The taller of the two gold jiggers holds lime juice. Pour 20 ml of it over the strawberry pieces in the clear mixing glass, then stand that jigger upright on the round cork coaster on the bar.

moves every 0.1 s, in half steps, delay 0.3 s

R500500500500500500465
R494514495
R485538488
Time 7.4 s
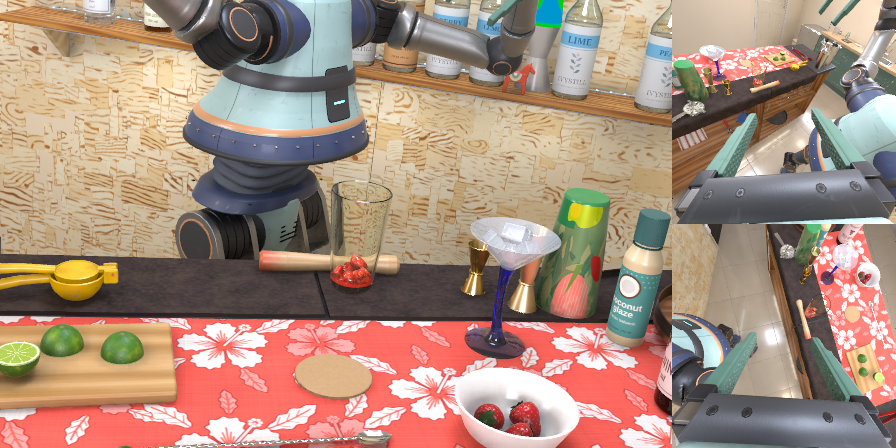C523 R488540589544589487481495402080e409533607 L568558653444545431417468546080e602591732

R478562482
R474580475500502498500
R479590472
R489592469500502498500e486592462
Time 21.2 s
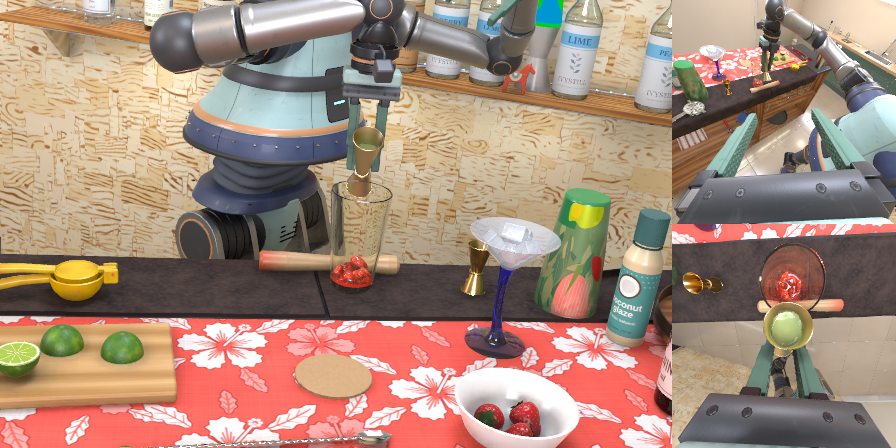C523 R522604560500600497400500497024e453566564 L568558653444545431417468546080e602591732

hold
hold
hold
R500500502502500500500
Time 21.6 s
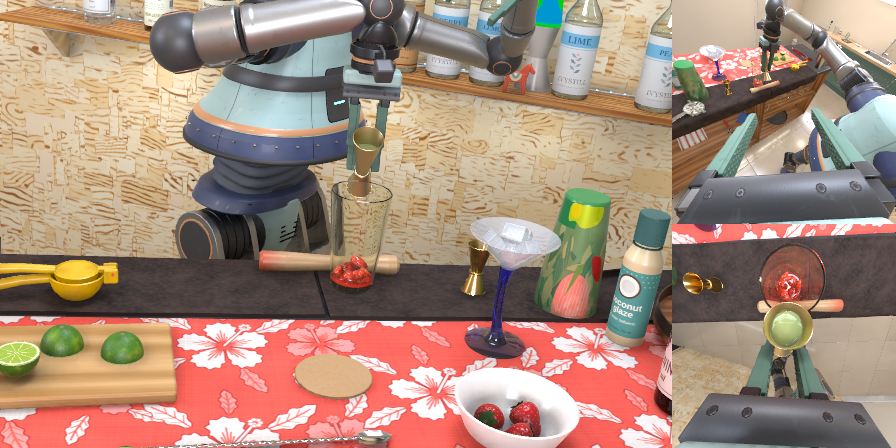C523 R522604559500600497400500497024e453566564 L568558653444545431417468546080e602591732

R498504500508500501500
R494510499516500502500
R494508503524500500500
R497504510528502501500
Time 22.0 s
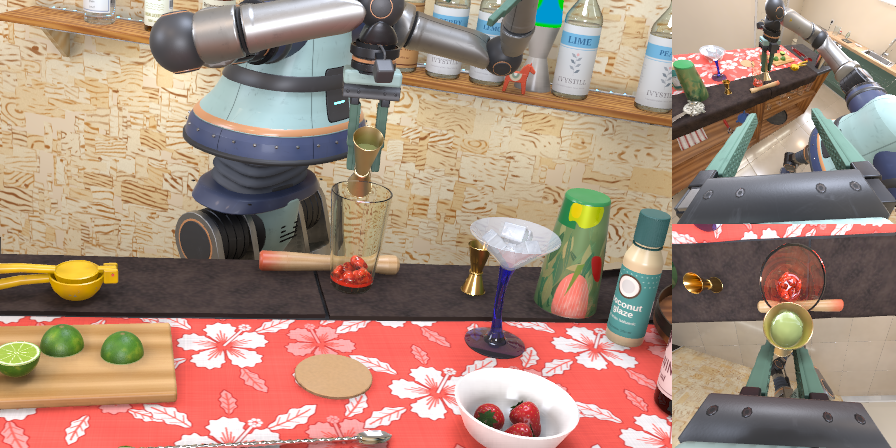C523 R522604560500600498400500497024e453566564 L568558653444545431417468546080e602591732

R499498512532500501500
R501494512532500501500
R501492510532500499500
R499488508532500501500
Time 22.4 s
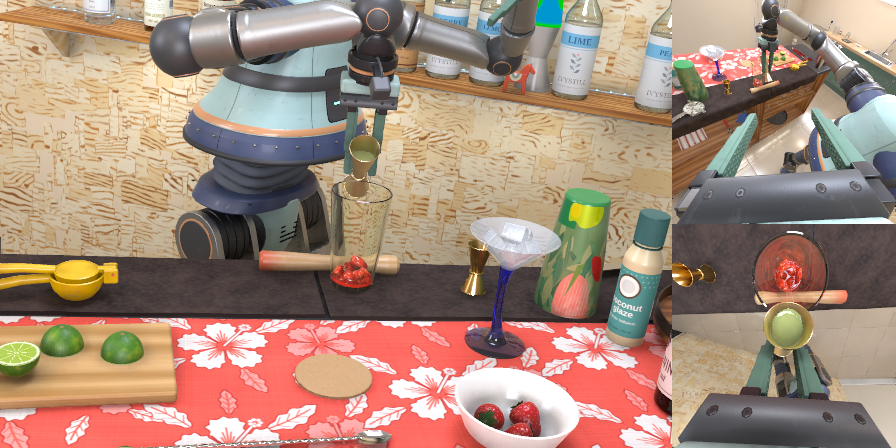C523 R521606560500599511400500497024e454567564 L568558653444545431417468546080e602591732

R499488506530500501500
R499488506526500501500
R500490504522500500500
R500490502520500500500e514496499
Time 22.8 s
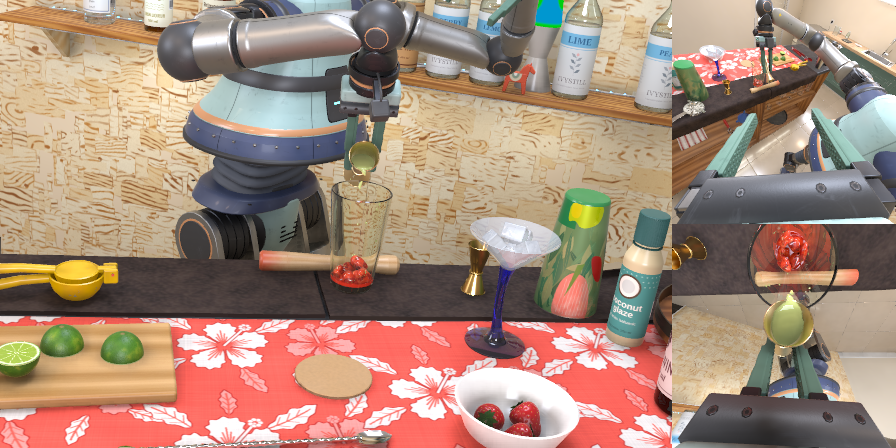C523 R521604563499592538400500497024e457568563 L568558653444545431417468546080e602591732

R500492502518500502500e512488501
R500492502514500501500e508484503
R500492500508500501500e506488503
R500494500504500500500e502492502
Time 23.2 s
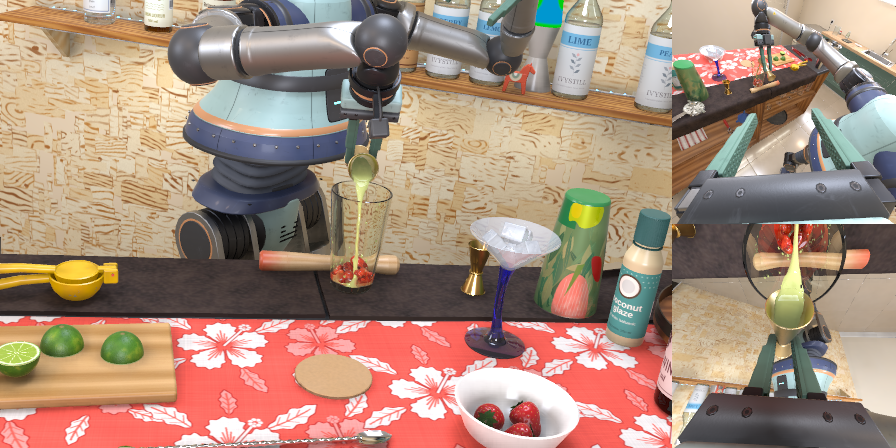C523 R521602564499584555400500497021e460569563 L568558653444545431417468546080e602591732

R500498500502500500500e502496500
Re498498502
hold
hold
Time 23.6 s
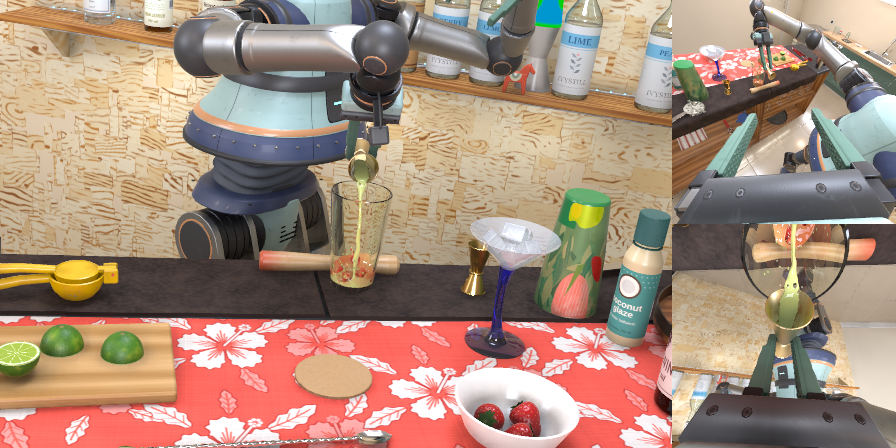C523 R521600564498580560400500497021e462566563 L568558653444545431417468546080e602591732

R500504500494500499500
R500508500488500499500
R500510498478500500500
R500512496470500499500
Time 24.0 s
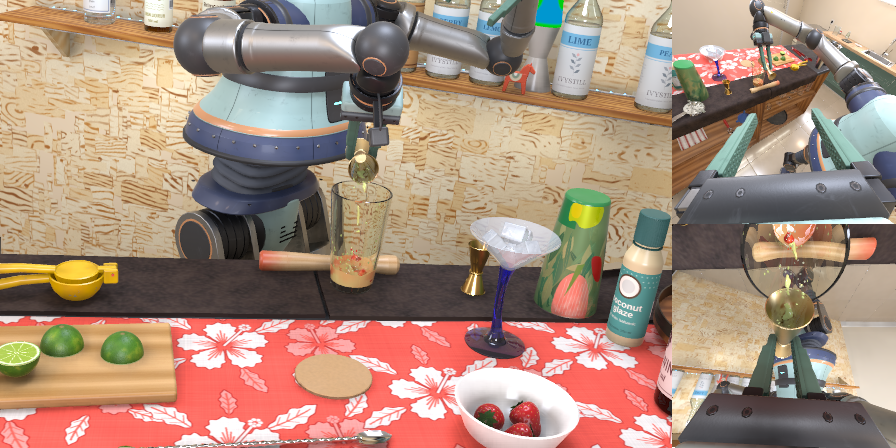C523 R521600564498579561400500497021e462566563 L568558653444545431417468546080e602591732

R500508496478500498500
hold
hold
hold
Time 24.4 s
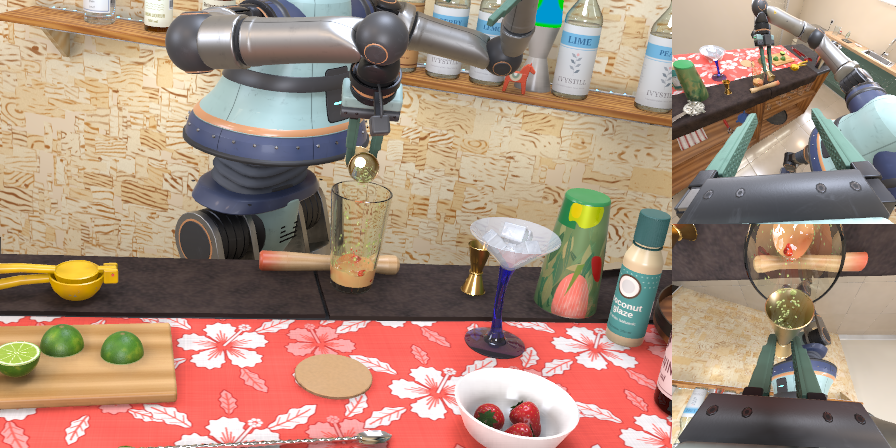C523 R521603563499588548400500497021e458565564 L568558653444545431417468546080e602591732

hold
hold
hold
hold
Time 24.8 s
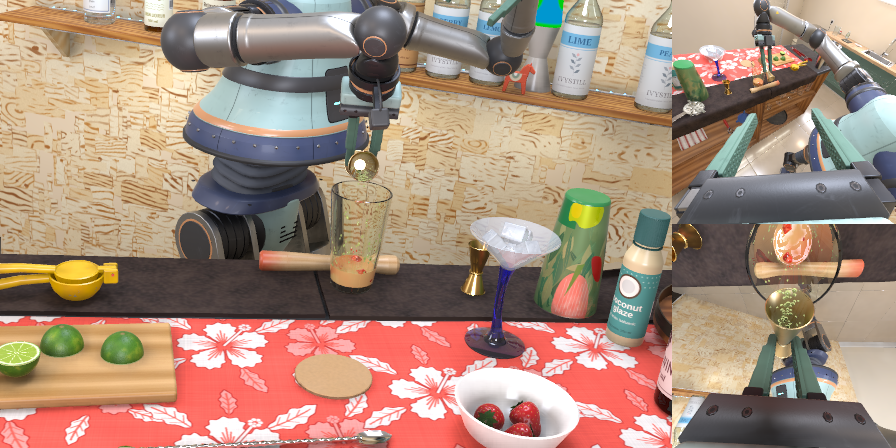C523 R521603563499589545400501497021e457565564 L568558653444545431417468546080e602591732

hold
hold
hold
hold
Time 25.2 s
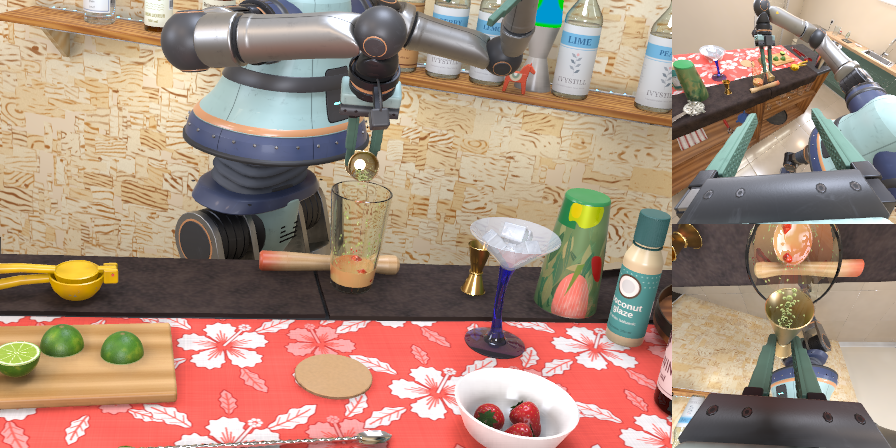C523 R521603563499589545400501497021e457565564 L568558653444545431417468546080e602591732

R500500500
hold
hold
hold
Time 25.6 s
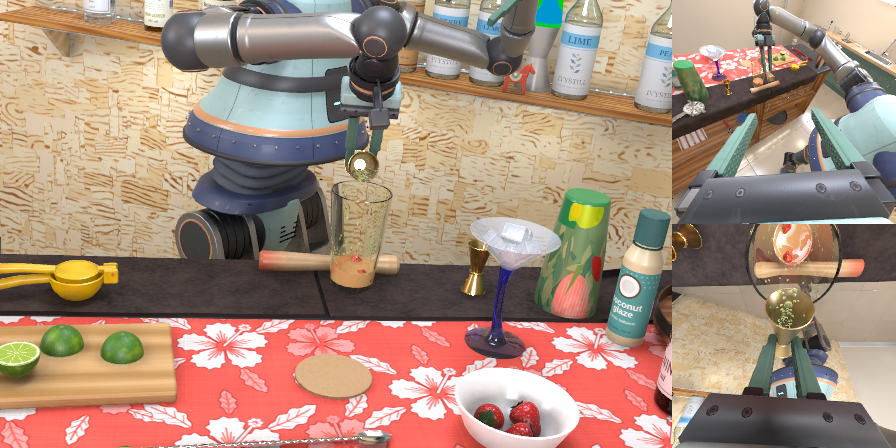C523 R521603563499589545400501497021e457565564 L568558653444545431417468546080e602591732

hold
hold
hold
hold
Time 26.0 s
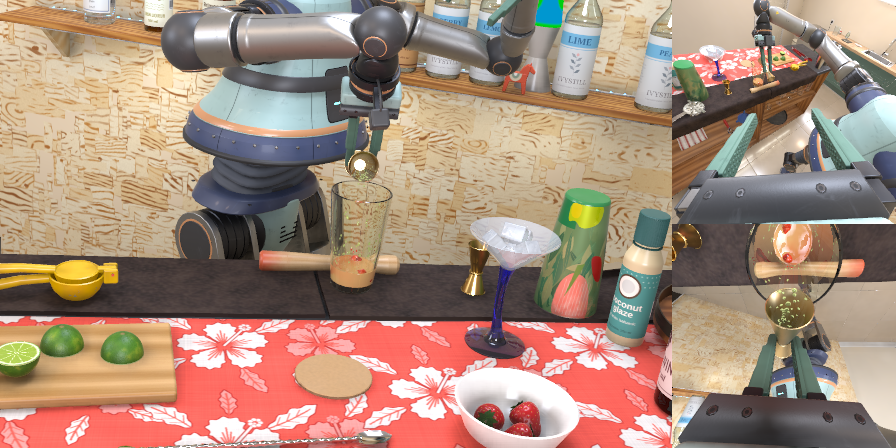C523 R521603563499589545400501497021e457565564 L568558653444545431417468546080e602591732

hold
hold
hold
hold
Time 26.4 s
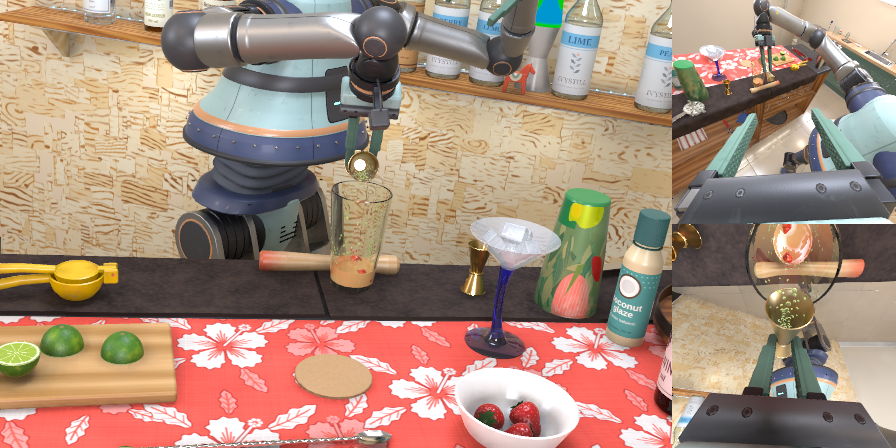C523 R521603563499589545400501497021e457565564 L568558653444545431417468546080e602591732

hold
hold
hold
hold
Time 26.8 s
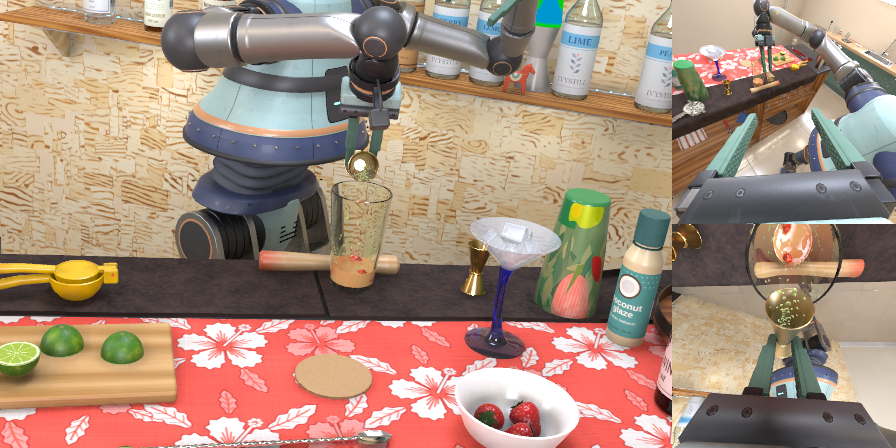C523 R521603563499589545400501497021e457565564 L568558653444545431417468546080e602591732

hold
hold
hold
hold
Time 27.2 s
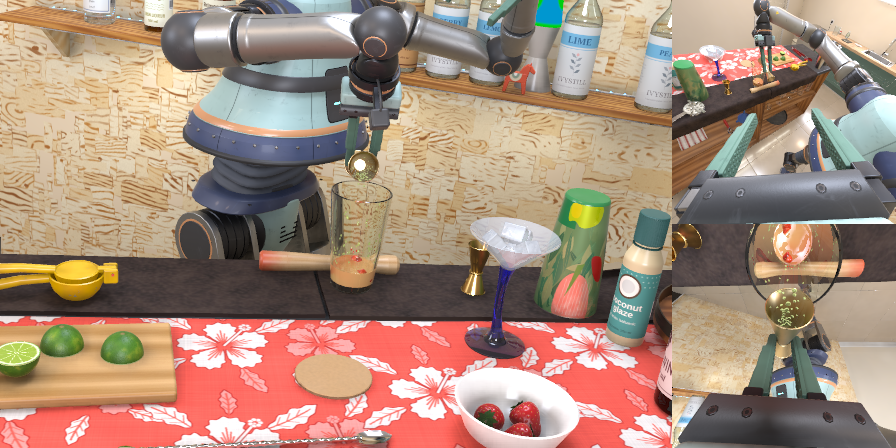C523 R521603563499589545400501497021e457565564 L568558653444545431417468546080e602591732

hold
hold
hold
hold
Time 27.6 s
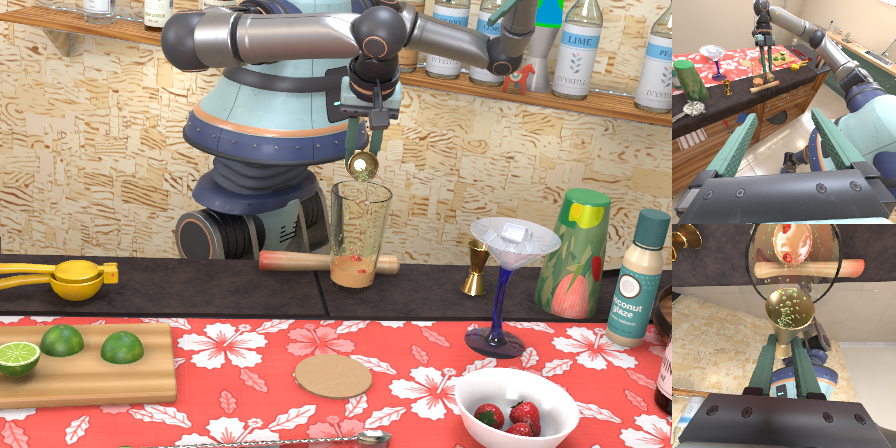C523 R521603563499589545400501497021e457565564 L568558653444545431417468546080e602591732

hold
hold
hold
hold
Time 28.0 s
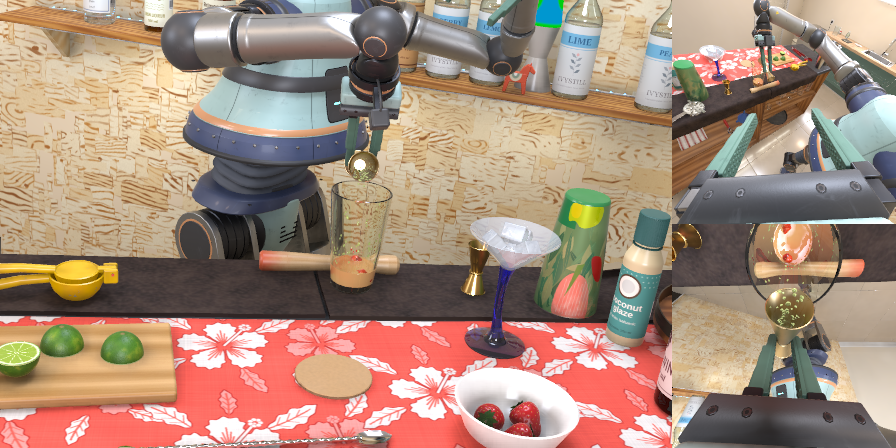C523 R521603563499589545400501497021e457565564 L568558653444545431417468546080e602591732

hold
hold
hold
hold
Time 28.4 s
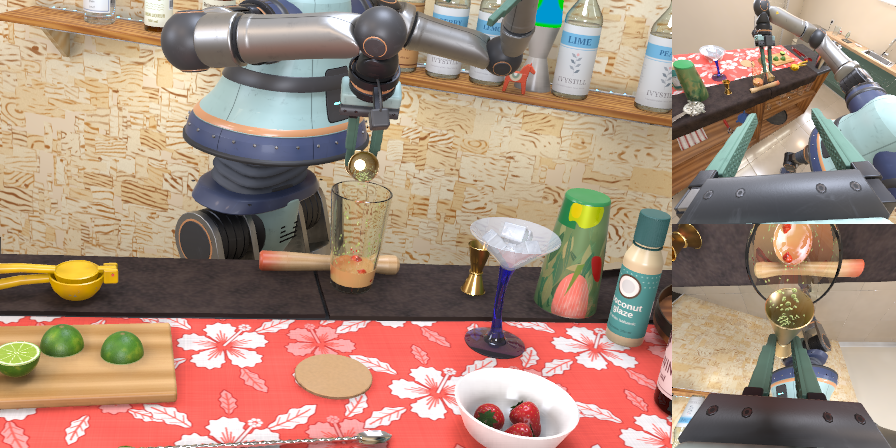C523 R521603563499589545400501497021e457565564 L568558653444545431417468546080e602591732

hold
hold
hold
hold
